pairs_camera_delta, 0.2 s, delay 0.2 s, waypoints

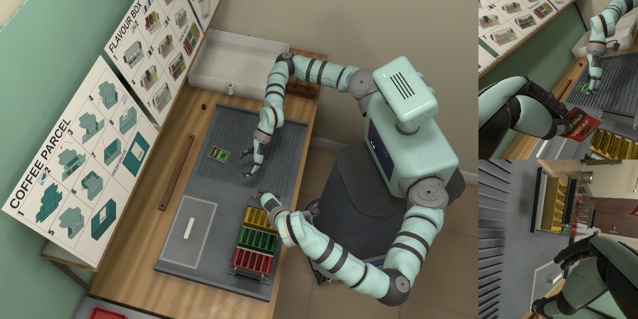R 16 21 1413, -69 43 58, 20 89 -42, 57, tips 13 5 104, 18 74 106, 3 74 105. L 91 134 1152, 6 25 97, 64 74 -23, 0, tips 13 -32 105, 19 -43 105, 4 -43 105. Base. Camera 1343, 2 -52 -85

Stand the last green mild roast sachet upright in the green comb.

R: position x=-51 y=-39 z=+47 rotation rx=-0.9 ry=+28.5 rz=+1.6 grip=-1 thumb thumb_x=+0 thumb_y=+0 thumb_z=+0 index index_x=+0 index_y=+1 index_z=+0 middle middle_x=+0 middle_y=+0 middle_z=+0 | L: position x=-3 y=+105 z=+3 rotation rx=-5.8 ry=-8.5 rz=-25.3 thumb thumb_x=+1 thumb_y=-9 thumb_z=-3 index index_x=-1 index_y=+5 index_z=-2 middle middle_x=-1 middle_y=+3 middle_z=-2 | base forward=+0 left=+0 turn_left=+0.0
